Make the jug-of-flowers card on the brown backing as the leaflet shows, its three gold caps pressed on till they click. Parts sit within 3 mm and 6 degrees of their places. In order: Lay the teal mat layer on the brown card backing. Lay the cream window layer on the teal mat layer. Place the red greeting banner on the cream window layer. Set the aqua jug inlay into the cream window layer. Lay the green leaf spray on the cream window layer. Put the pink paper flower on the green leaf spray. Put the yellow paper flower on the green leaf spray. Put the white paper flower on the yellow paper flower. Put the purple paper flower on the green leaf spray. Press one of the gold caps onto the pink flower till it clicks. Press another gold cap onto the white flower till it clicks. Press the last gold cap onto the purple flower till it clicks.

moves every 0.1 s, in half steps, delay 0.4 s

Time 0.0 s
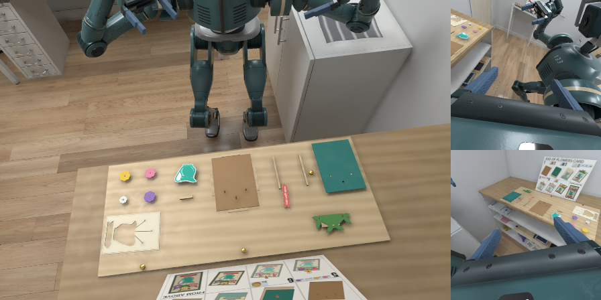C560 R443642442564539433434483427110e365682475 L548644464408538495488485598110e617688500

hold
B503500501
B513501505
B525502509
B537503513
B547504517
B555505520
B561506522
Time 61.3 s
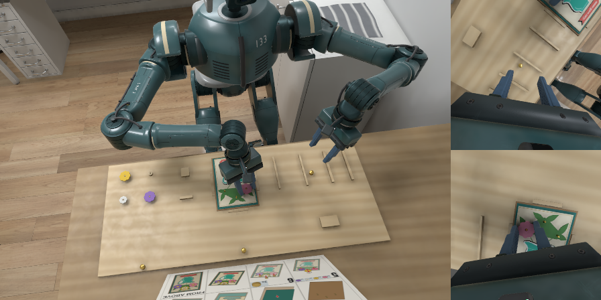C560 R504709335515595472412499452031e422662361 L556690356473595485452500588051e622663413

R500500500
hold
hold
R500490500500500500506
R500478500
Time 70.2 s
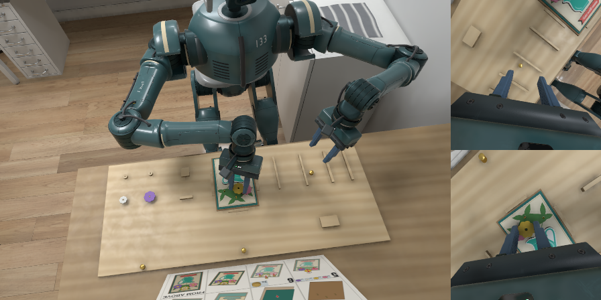C560 R497705334491595469404500529031e428658359 L556690356473595485452500588051e622663413

R496500484
R496502491
R499504496
R500504500
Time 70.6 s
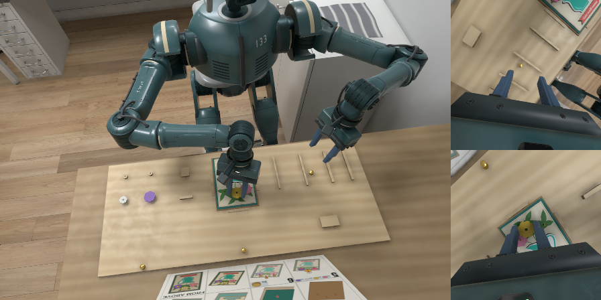C560 R496705331491595469404500528031e427659360 L556690356473595485452500588051e622663413

R500506500
R500510500
R500512500
R500510500
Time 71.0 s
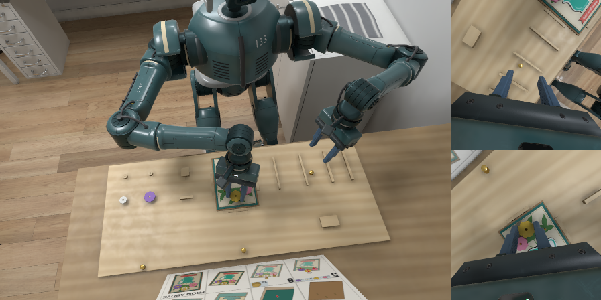C560 R495706328491595470404500528031e427659360 L556690356473595485452500588051e622663413

R500506500
R500504500
hold
hold
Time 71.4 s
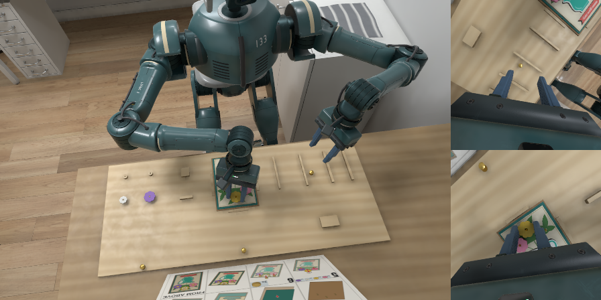C560 R495708328491595470404500528031e427660360 L556690356473595485452500588051e622663413

hold
R500500500500500500510
R500500500500500500507
hold
hold
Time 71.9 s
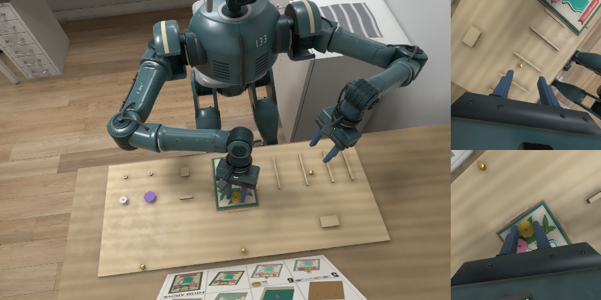C560 R495709328491595470404500528031e427660360 L556690356473595485452500588051e622663413

hold
hold
R500488500
R500476500
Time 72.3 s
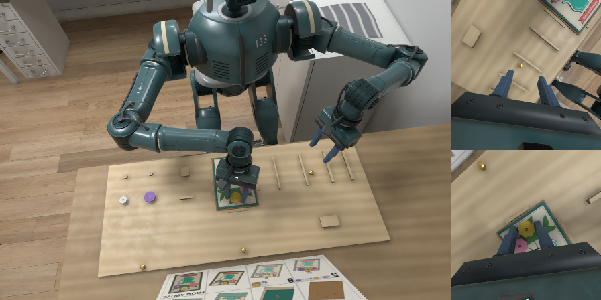C560 R495709328491595470404500528038e427660360 L556690356473595485452500588051e622663413

R500468500
R494464500
R470460501
R445462502
R420478503498500501500
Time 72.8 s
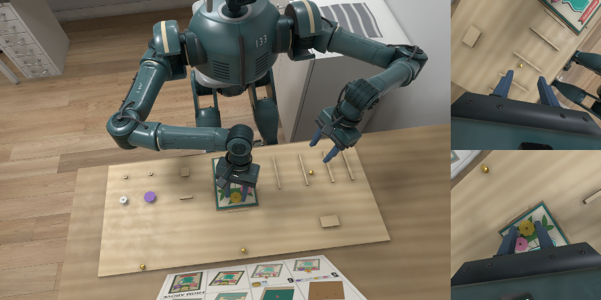C560 R495705328491595470404500528038e427659360 L556690356473595485452500588051e622663413

R405492502
R396498501
R396500501
R396502503e417504553
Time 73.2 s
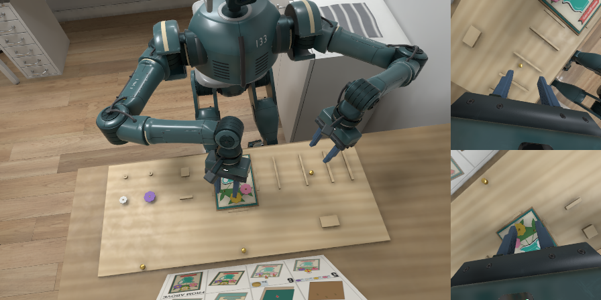C560 R487697329491595469404500528038e421656361 L556690356473595485452500588051e622663413

R396500503e418498561
R396500503498502501500
R396500503
R396500501
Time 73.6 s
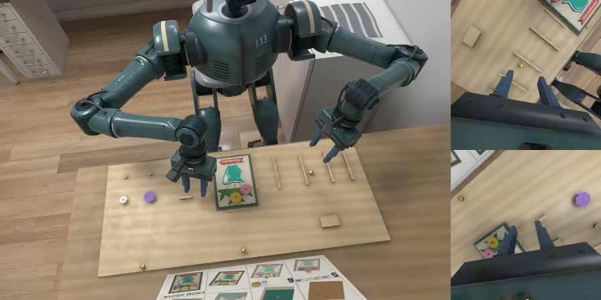C560 R464697329491595469404500528038e402657370 L556690356473595485452500588051e622663413

R396500501
R396500501
R400502502
R411508502
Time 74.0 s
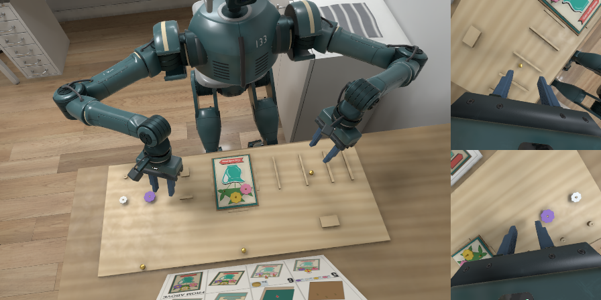C560 R441697330491594468404500528038e385658384 L556690356473595485452500588051e622663413

R426516503498500501500
R453524501
R480526499
R496518500
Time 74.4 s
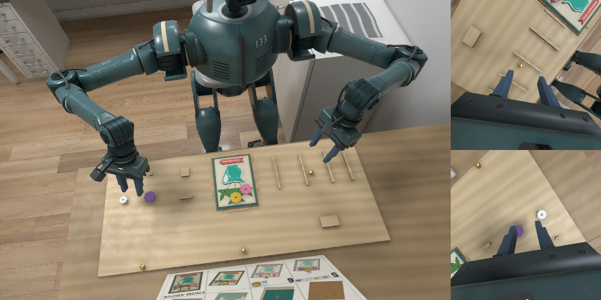C560 R419697331491594468404500528038e374660400 L556690356473595485452500588051e622663413

R500508500
R500502500
hold
hold
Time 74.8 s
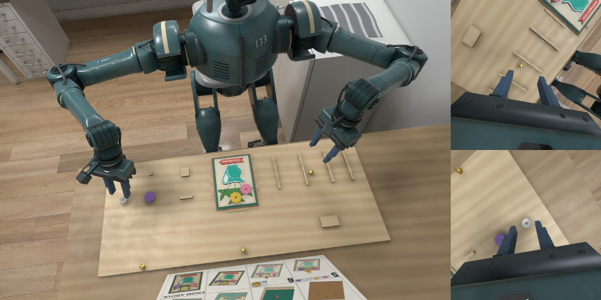C560 R410702331491594468404500528038e371662408 L556690356473595485452500588051e622663413

R501508497500500500495
R500514494
R499520492
R497522493
R498522494
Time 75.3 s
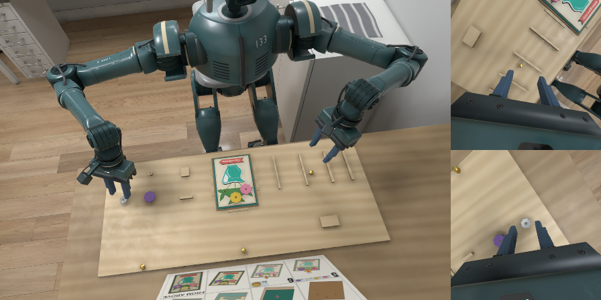C560 R410703331490594468404500528038e370662408 L556690356473595485452500588051e622663413

R498518494
R498512494
R500506496
hold
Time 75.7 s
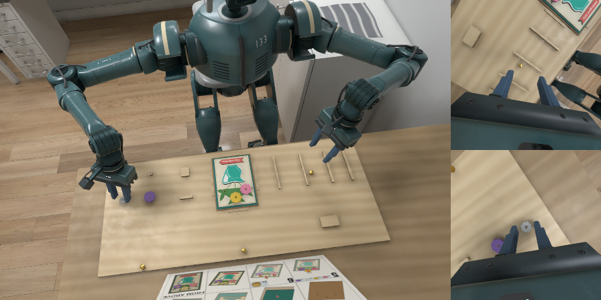C560 R410708329490594468404500528033e371663408 L556690356473595485452500588051e622663413

R500502500
hold
hold
R500498500500500500476
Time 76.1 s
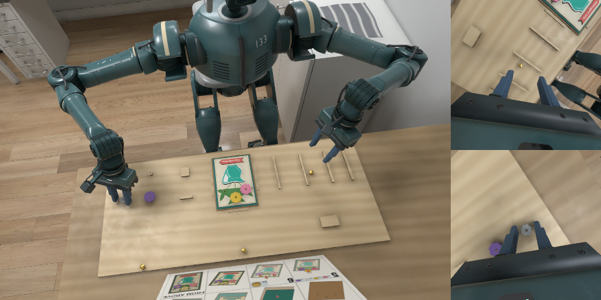C560 R410710329490594468404500528033e371663407 L556690356473595485452500588051e622663413

hold
R500500500
hold
hold
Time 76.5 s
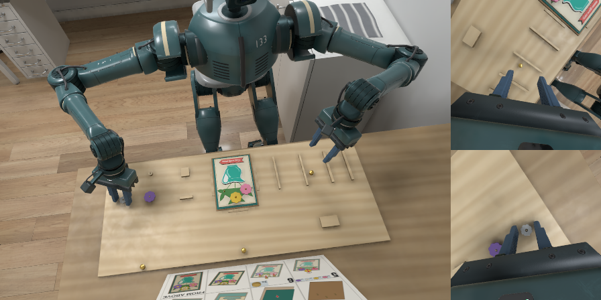C560 R410710329490594468404500528032e371663407 L556690356473595485452500588051e622663413

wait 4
R499502503
hold
hold
hold
R500490500
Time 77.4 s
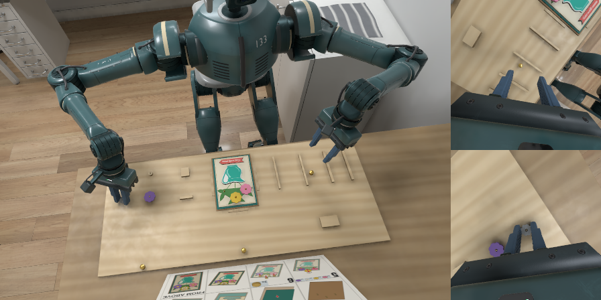C560 R410710329490594468404500528021e371663407 L556690356473595485452500588051e622663413

R500478500
R502466499
R506462500
R526456501
R553456503e517486466
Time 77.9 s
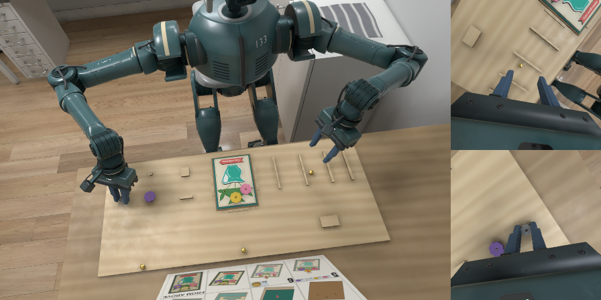C560 R409708329490594468404500528021e371663407 L556690356473595485452500588051e622663413

R581472505e526484450
R600490505e537488434
R607500506e544492430
R610500507e553492426
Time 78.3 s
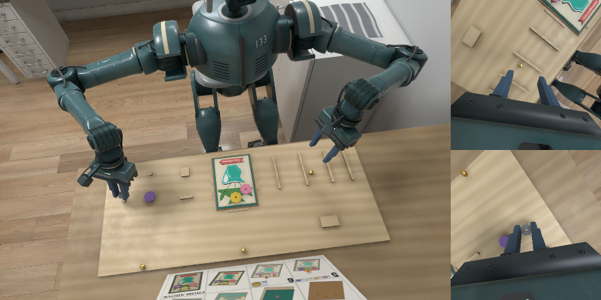C560 R412701329491594468404500528021e372662405 L556690356473595485452500588051e622663413

R610500507e556490429
R607502506502500499500
R607500506
R610500507
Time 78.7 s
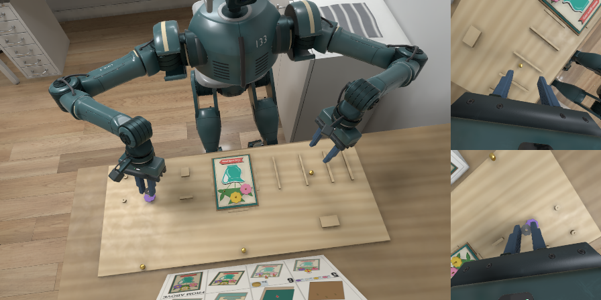C560 R432697330490594468404500528021e379659392 L556690356473595485452500588051e622663413

R610500507
R609500505
R609502505e596486455
R605504507
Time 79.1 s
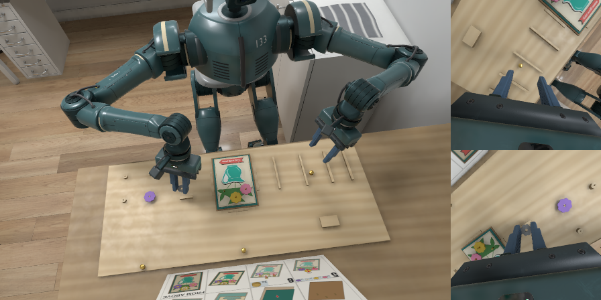C560 R459697331490594468404500529021e393657376 L556690356473595485452500588051e622663413

R592514506
R570530505
R539536502
R515532501
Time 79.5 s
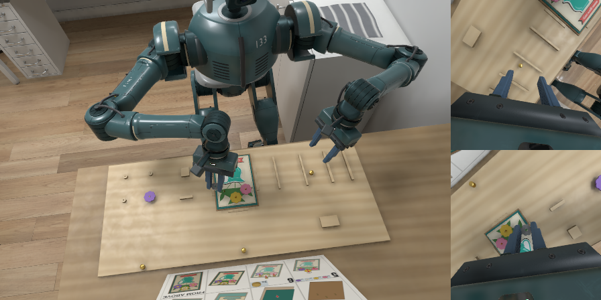C560 R484698332490594468404499529021e413655364 L556690356473595485452500588051e622663413

R503520501
R500508500
hold
R499502498
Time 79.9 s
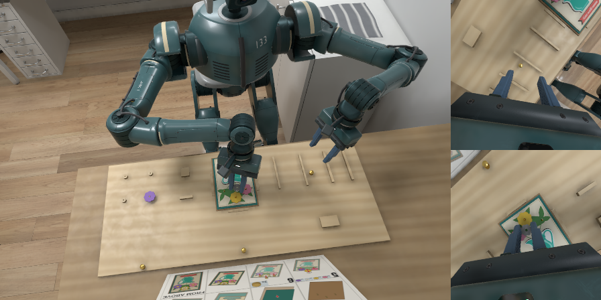C560 R497703333490594468404500528021e427657360 L556690356473595485452500588051e622663413

hold
hold
hold
R497500493
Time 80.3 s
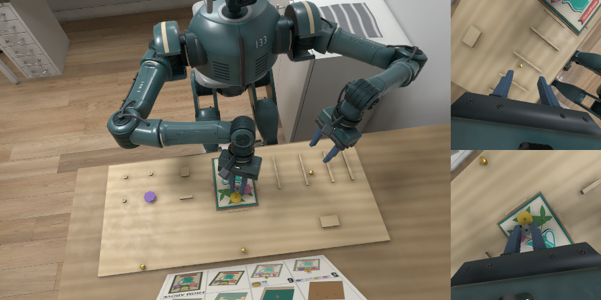C560 R497705333490594468404500528021e427658360 L556690356473595485452500588051e622663413

R494500483
R494500479
R495500481
R498502488
R499502492
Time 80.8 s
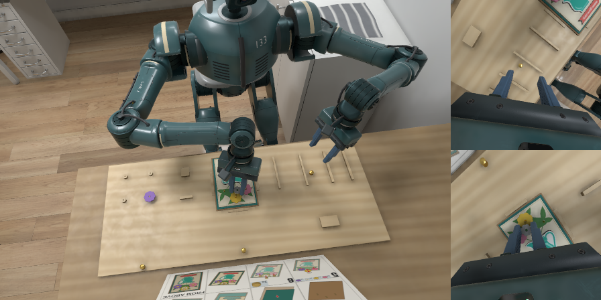C560 R496706332490594468404500528021e427658360 L556690356473595485452500588051e622663413

R500502496
R500504500
R500510500
R500512500
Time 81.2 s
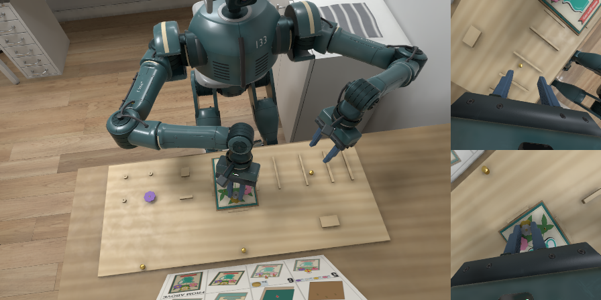C560 R495706328490594468404500528021e427658360 L556690356473595485452500588051e622663413

R500508500
R500504500
hold
hold
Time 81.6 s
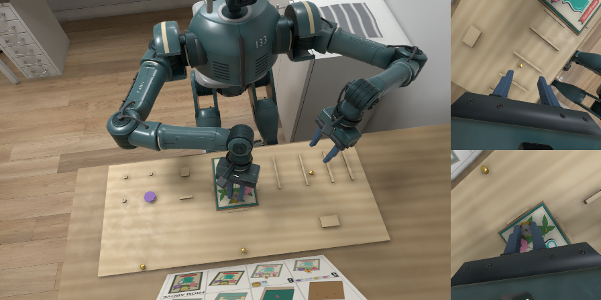C560 R495707328490594468404500528021e427659360 L556690356473595485452500588051e622663413

R500502500500500500510
R500500500500500500507
hold
hold
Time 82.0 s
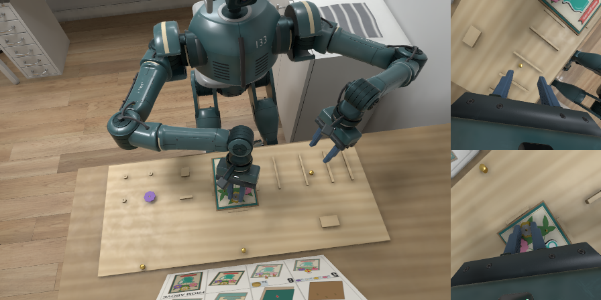C560 R495708328490594468404500528021e427660360 L556690356473595485452500588051e622663413

hold
hold
R500490500500500500517
R498478501
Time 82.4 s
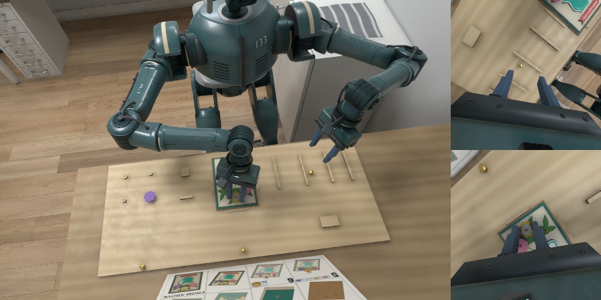C560 R495708328490594468404500528028e427660360 L556690356473595485452500588051e622663413

R496468500
R489464500
R465466503500492500500
R438474505502482499500
R412486506504474499500
